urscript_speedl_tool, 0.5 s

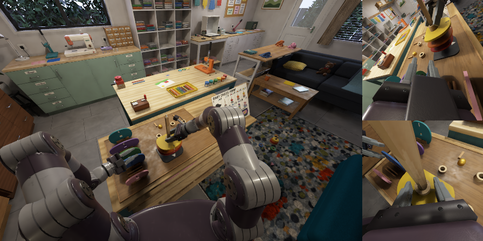R -74 592 474, -75 65 14, 19 1 98, 55. L -265 598 363, 58 24 78, 46 69 -55, 30. Base. Camera 759, 0 69 72, 100 0 0

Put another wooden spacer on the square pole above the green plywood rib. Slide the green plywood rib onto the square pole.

speedl(in_tool([-0.035, 0.092, -0.117, -0.16, -0.02, 0.20]), a=5) # right
rq_move(76) # right
speedl(in_tool([-0.119, -0.072, -0.103, -0.45, -0.07, -0.79]), a=5) # left
rq_move(174) # left
set_base([0.000, 0.000, 0.000])
